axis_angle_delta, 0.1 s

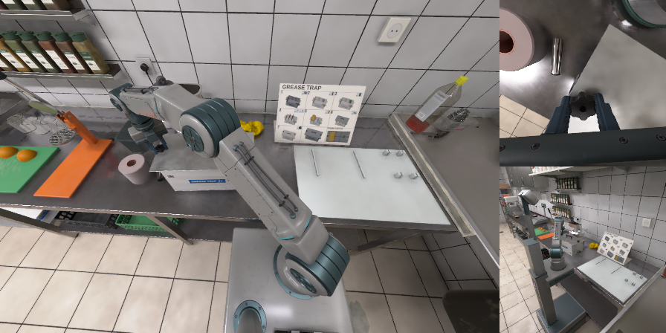R 438 541 190, 0 0 -100, 62 -79 0, 32. Base. Head 3 54. Camera -3 155 706, 58 3 -81, 5 -100 0

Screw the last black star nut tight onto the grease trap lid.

position: -0.1 -0.1 0.0; rotation: 0.00 0.00 -1.00 26.5; gripper: 2.9
base: 0.0 0.0 0.0
